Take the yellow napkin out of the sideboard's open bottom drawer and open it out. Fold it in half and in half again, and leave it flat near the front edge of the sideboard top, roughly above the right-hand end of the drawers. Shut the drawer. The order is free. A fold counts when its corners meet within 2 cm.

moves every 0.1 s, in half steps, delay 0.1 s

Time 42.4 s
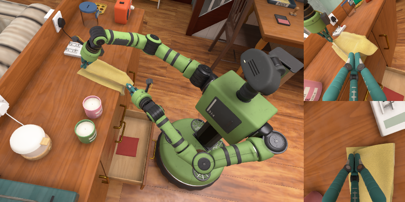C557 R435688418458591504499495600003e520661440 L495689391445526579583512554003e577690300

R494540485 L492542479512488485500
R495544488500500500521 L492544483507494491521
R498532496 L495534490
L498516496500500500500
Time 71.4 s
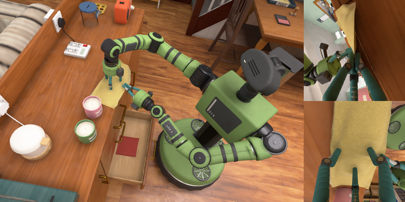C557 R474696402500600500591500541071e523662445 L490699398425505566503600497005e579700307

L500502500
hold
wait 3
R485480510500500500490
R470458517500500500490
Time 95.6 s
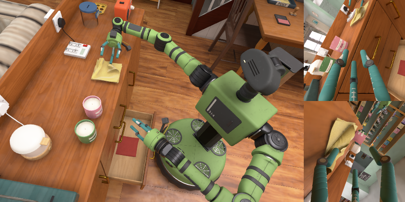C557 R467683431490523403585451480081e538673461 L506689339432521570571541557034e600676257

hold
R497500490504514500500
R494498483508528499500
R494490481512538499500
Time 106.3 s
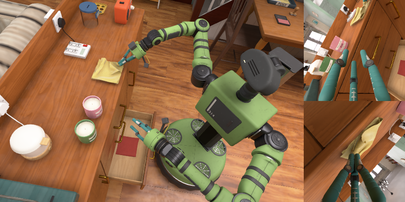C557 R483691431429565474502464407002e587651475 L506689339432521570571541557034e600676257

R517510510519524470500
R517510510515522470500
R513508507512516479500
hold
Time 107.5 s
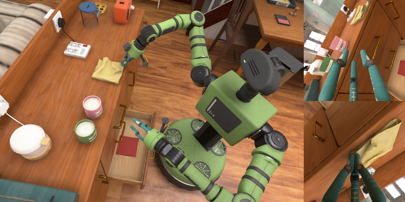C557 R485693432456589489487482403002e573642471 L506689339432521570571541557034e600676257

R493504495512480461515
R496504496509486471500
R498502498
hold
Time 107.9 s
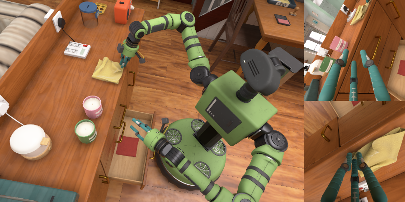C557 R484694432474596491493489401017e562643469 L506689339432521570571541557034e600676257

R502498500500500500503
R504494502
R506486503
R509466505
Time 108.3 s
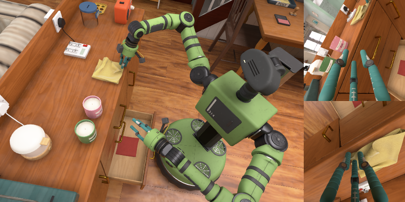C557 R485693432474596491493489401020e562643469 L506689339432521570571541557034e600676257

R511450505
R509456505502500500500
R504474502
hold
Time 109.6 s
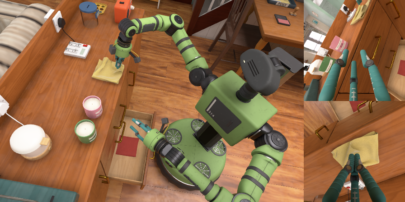C557 R477686417483598492502492400002e544645460 L506689339432521570571541557034e600676257

R475540458499482494500
R486546479500484496500
R496540496
R506522519
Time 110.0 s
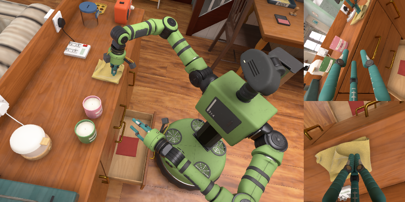C557 R474692412486599490510492401002e539647457 L506689339432521570571541557034e600676257

R516510535500498502500
R521498548
R524496554
R526492558
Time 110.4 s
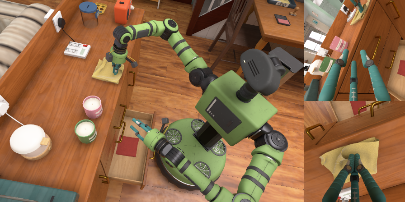C557 R477693420485598490512491401002e543651462 L506689340432521570571541557034e600676257

R528490557
R532490555
R531490549
R524494534500500498500
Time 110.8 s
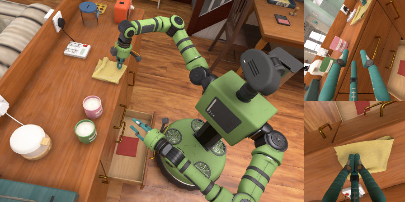C557 R482691429485598490511492401002e551647465 L506689340432521570571541557034e600676257

hold
hold
hold
hold
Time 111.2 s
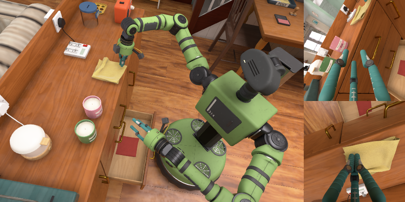C557 R483691430486599490511491401002e553646466 L506689339432521570571541557034e600676257

hold
R473498515
R445500528
R423510534
R419520529
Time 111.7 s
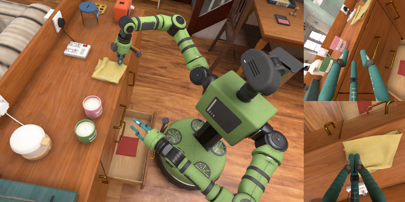C557 R477691434487599490511491401002e548649464 L506689339432521570571541557034e600676257

R427520514e438540470
R436512501e444528468
R443504492e456498464
R446502488
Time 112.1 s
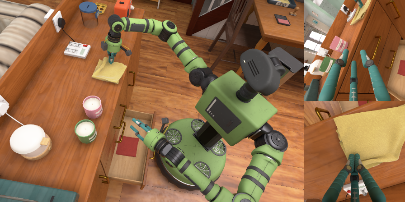C557 R464694435487599490511491401002e539654459 L506689339432521570571541557034e600676257

R461500488
hold
hold
hold
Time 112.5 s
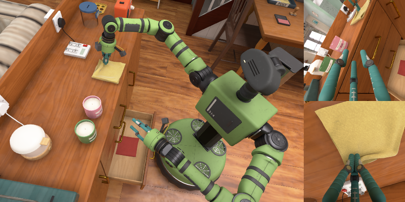C557 R460694434486599490511492401002e535650455 L506689339432521570571541557034e600676257

hold
hold
R506492501504500496500
R510482503509500491500
R505464508512500485500
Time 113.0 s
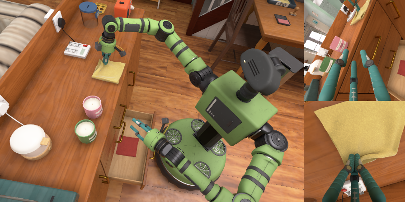C557 R461693434487599491511492401002e535648455 L506689340432521570571541557034e600676257

R495454509516500480500
R479464508514500480500
R466486504510500485500
R462512502
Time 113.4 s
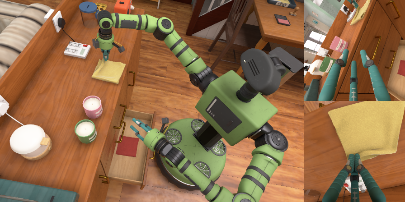C557 R460687435498600499511499401002e529640443 L506689339432521570571541557034e600676257

R464524500504500498500
R470530497
R473530493
R479528490
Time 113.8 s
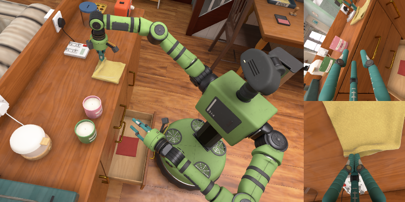C557 R454690435500600501511501401002e523642435 L506689339432521570571541557034e600676257

R485526490
R491522493
R496518496
R498512498
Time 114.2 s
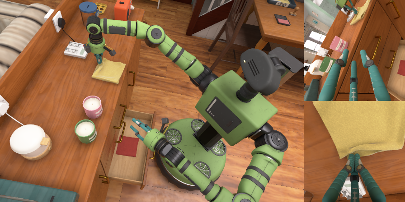C557 R452695434500600501511501401002e521644434 L506689339432521570571541557034e600676257

hold
hold
hold
R496486502500484500500
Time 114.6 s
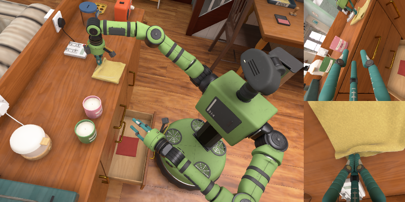C557 R452696434500600501511501401002e521644434 L506689339432521570571541557034e600676257

R492472505500470500500
R492464515500462500500
R493468525500466500500
R495474533500472500500
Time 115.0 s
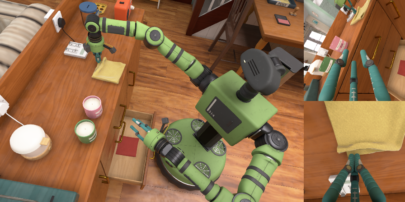C557 R450690436500600500530501404002e520644430 L506689339432521570571541557034e600676257

R498480540500472500500
R510490553500466500500
R525502566500458500500
R540518558500454498500
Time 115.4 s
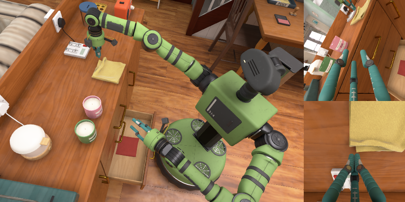C557 R452689443500600500545501411002e519646430 L506689339432521570571541557034e600676257

R546526537500452500500
R537526508500456500500
R523518493500464500500
R511510487500470500500
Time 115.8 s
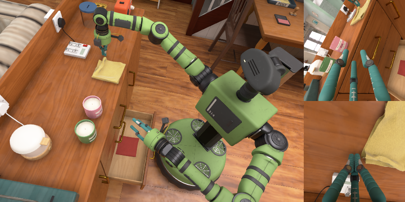C557 R458693447500600500568500426002e527645444 L506689339432521570571541557034e600676257

R505506487502476500500
R502504482500482500500
R499502476
R495500470
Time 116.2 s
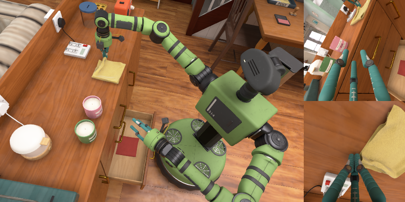C557 R459693445500600500574500433002e528646446 L506689340432521570571541557034e600676257

R493500471
R494500479
hold
hold
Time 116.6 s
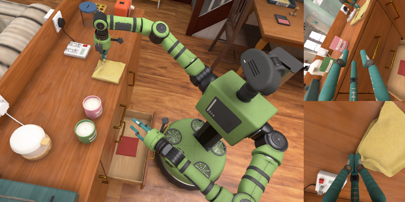C557 R457693441500600500575500433002e527645444 L506689339432521570571541557034e600676257

hold
R505492513498486500500
R513484523496472500500
R522466514496460500500
R527456491496456500510
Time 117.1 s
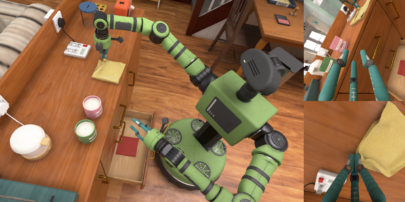C557 R459692443499600499580500440002e528645446 L506689339432521570571541557034e600676257

R525464471500460504507
R521480468505466508513
R515498470507472511500
R511508471507474511500e523510528
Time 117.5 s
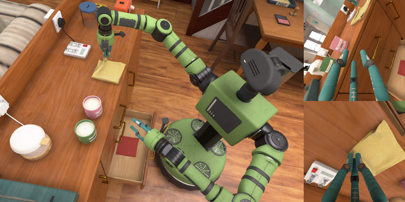C557 R462687439497600499591502460013e532645450 L506689339432521570571541557034e600676257

R507522457507470513500
R508538445505466513500
R505544449505468513500
R500542464503476510511
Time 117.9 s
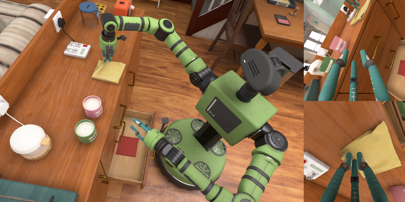C557 R464691431488599502597512479016e535649454 L506689339432521570571541557034e600676257

R494526483503486506500
R489512493500492504516
R488502499
R484502502500500498513
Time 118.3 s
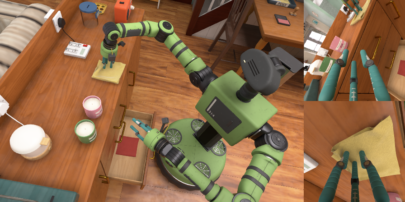C557 R463694429485599503598515486037e534650455 L506689339432521570571541557034e600676257

R482504504500502496500
R480504504499502494513
R482504504499500494500
R480506504497500494511
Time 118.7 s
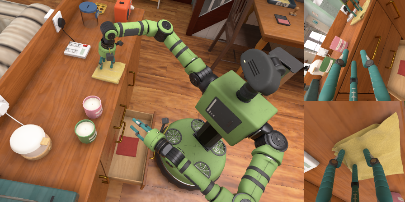C557 R460694429488599502598512485060e532647451 L506689339432521570571541557034e600676257

R482506502
R484506502499500494500
R488506501499500492500
R492508501499500488500
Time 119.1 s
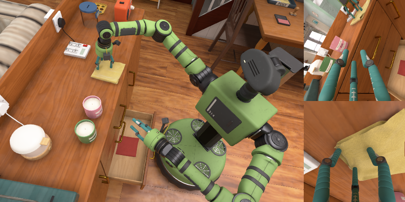C557 R458695430492600502599508485070e529645447 L506689339432521570571541557034e600676257

R496508500499500486500
R498508500499500486500
R498508500499500490500
hold
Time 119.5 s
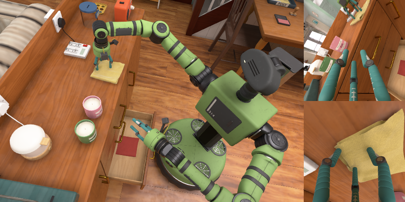C557 R457696430499600500599501485070e526644442 L506689339432521570571541557034e600676257

hold
R500504500
hold
hold
R501482494500498498500
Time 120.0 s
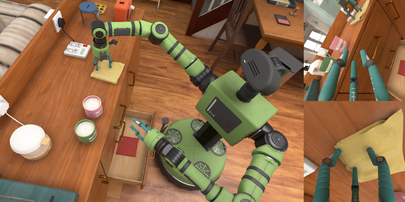C557 R457696430500600500599500485070e526644441 L506689339432521570571541557034e600676257

R506464483500494498497
R513456454500484500496
R522462427500474502500
R528474408500466502500
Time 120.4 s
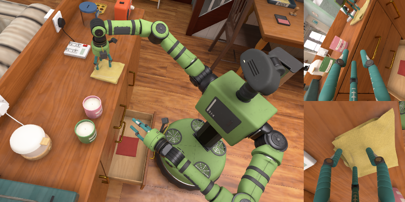C557 R459690424500600500600500492066e526641440 L506689339432521570571541557034e600676257

R528484402500464500500
R520492407500462500500
R509500417500462500500
R499514436498466500500
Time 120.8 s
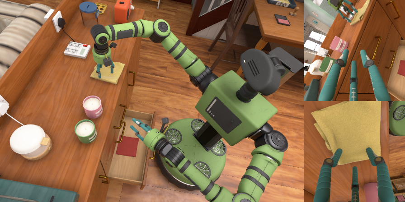C557 R462688407499600501599500516066e526638437 L506689339432521570571541557034e600676257

R495526454498474500500
R493530471
R494526479
R496520480
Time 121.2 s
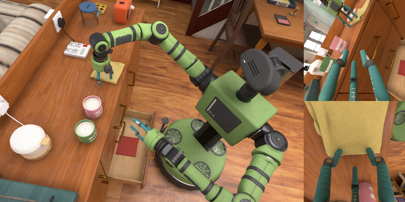C557 R461693402499600500597501525066e524638433 L506689340432521570571541557034e600676257

R496516482
R497516488
R497516494
R500512498
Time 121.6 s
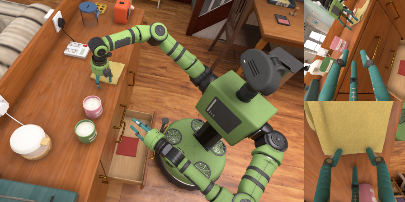C557 R460695400499600500597501525066e523639432 L506689339432521570571541557034e600676257

hold
hold
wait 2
R496478504500498500500
R489456511500494502503
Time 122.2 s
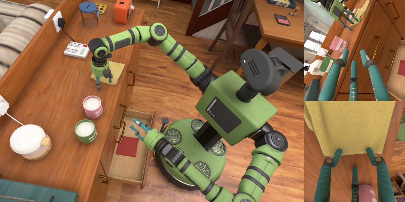C557 R461696400499600500597501525066e523639432 L506689339432521570571541557034e600676257

R473450531502482504500
R457460551503470508500
R445478566505460510500
R439486573505458512500
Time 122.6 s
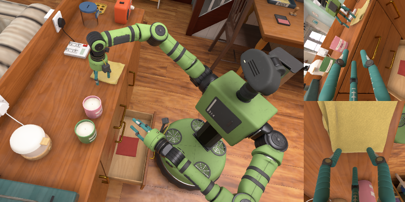C557 R455688406496600501593503538069e522639430 L506689339432521570571541557034e600676257

R439488573505458512500
R441486573505458513503
R450490564505456513500
R462496556505456513500
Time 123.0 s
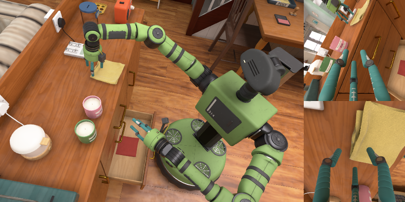C557 R446686417490600502582507556072e520641428 L506689339432521570571541557034e600676257

R477504545505458513500
R486510536505460513500
R494528523503470510500
R497542512503482506500
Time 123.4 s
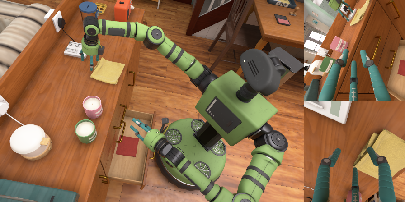C557 R442688425482598501564511576072e521643433 L506689339432521570571541557034e600676257

R500550504
R500544500
R500528500
R500514500500500502507
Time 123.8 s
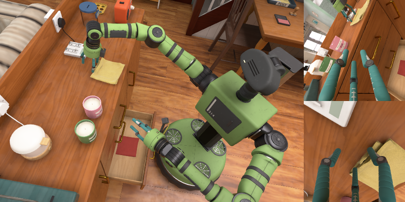C557 R442694425481598501561511578072e522646436 L506689339432521570571541557034e600676257

R498506498
R496506496500500500507
R494506497
R493506495500500500505
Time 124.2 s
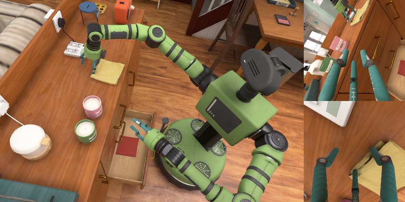C557 R442695425481598501561511578084e522646436 L506689339432521570571541557034e600676257

R493506495
R495506494
R496506496
hold
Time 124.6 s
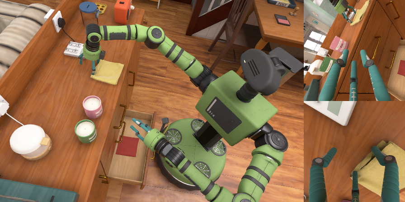C557 R441696424480598502561511578090e521646435 L506689339432521570571541557034e600676257

R496506498498502500497
R498506498498502500509
hold
R498506498498500500500
